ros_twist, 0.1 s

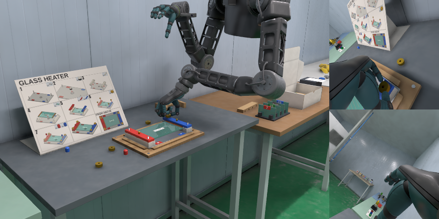R 419 41 449, 46 54 -70, 44 55 71, 96, tips 15 -12 123, 21 106 124, 4 106 125, -13 107 122. L 405 70 49, -1 -1 -100, -100 -5 1, 16, tips 17 -25 106, 17 -68 108, 7 -43 74, -10 -40 66. Base. Camera 746 1420 546, -22 -92 -31, -97 24 0

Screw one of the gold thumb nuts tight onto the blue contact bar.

right_twist: {linear: {x: 0.000, y: 0.000, z: 0.000}, angular: {x: 0.00, y: 0.00, z: 0.00}}
right_gripper: {position: 0.096}
right_thumb: {thumb_x: 0.000, thumb_y: 0.000, thumb_z: 0.000}
right_index: {index_x: 0.000, index_y: 0.000, index_z: 0.000}
right_middle: {middle_x: 0.000, middle_y: 0.000, middle_z: 0.000}
right_ring: {ring_x: 0.000, ring_y: 0.000, ring_z: 0.000}
left_twist: {linear: {x: -0.005, y: 0.007, z: 0.000}, angular: {x: -0.01, y: 0.02, z: 0.13}}
left_gripper: {position: 0.015}
left_thumb: {thumb_x: 0.000, thumb_y: 0.000, thumb_z: 0.000}
left_index: {index_x: 0.000, index_y: 0.000, index_z: 0.000}
left_middle: {middle_x: 0.000, middle_y: 0.000, middle_z: 0.000}
left_ring: {ring_x: 0.000, ring_y: 0.000, ring_z: 0.000}
cmd_vel: {linear: {x: 0.000, y: 0.000}, angular: {z: 0.00}}
